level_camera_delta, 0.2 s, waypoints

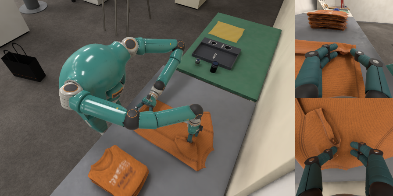R 253 972 498, 12 99 -6, 53 -1 85, 32, tips 0 -25 145, 12 24 146, -12 24 146. L -47 959 622, -52 27 -81, -84 -1 54, 32, tips 0 25 146, 12 -24 147, -12 -24 147. Base. Camera 1000, 0 78 63, 100 0 0

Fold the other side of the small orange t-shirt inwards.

R506500509501500498501t500500500i500500500m500500500 L505496508504500498501t500499500i500500500m500500500
